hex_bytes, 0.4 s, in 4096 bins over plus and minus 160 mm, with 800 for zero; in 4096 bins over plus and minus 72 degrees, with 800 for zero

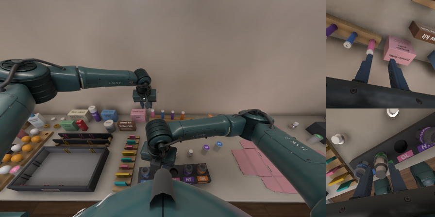R -14 447 171, -1 100 0, 97 1 -23, 32. L -92 398 472, -3 95 30, -100 -1 -7, 33. Base. Head 0 41. Camera 1404, 0 66 75, 100 0 0

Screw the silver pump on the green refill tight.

7F78037FF7F28042D1C4B800800800800800800B3E800800800800800
